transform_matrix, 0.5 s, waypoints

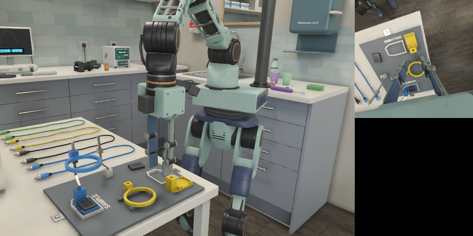R 650 82 82, 0 -1 -100, 33 94 -1, 43. Camera 1163 403 367, -84 -46 -28, -48 88 2
matrix: -0.944 0.329 0.002 0.650 0.329 0.944 -0.010 0.082 -0.005 -0.009 -1.000 0.082; gripper: 0.043

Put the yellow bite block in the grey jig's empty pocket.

matrix: -0.947 0.321 0.010 0.624 0.321 0.947 0.000 0.096 -0.009 0.003 -1.000 0.054
